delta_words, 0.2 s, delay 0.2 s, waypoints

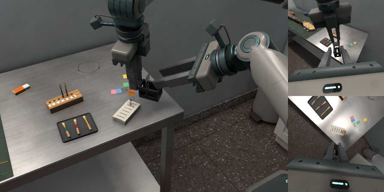R -32 504 672, 4 98 17, 39 -17 90, 17. L 40 460 632, -74 53 41, 39 -16 91, 38. Camera 678, -1 64 77, 100 2 0

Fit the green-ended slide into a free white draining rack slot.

R left 55 down 3 away 94 tipnear 3 ccw 17 tipright 1 close 6 L right 42 up 33 near 33 tipaway 0
